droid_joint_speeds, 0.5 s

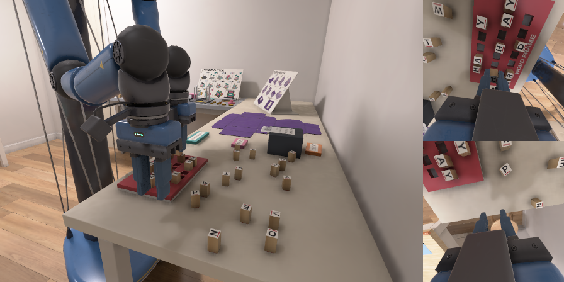R joints 20 21 85 0 -107 -112, 531 -381 82, 0 0 -100, 100 3 0, 30. L joints -45 29 72 0 -101 -41, 449 -158 75, 0 0 -100, -100 -6 0, 17. Torso joints 711. Base. Camera 752 -659 289, -35 88 -32, 93 38 2

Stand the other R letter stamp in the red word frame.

[0.00, 0.00, 0.00, 0.00, 0.00, 0.00, 0.68, -0.02, 0.02, -0.05, 0.00, 0.04, -0.03, 1.00, 0.000, 0.000, 0.000, 0.000]
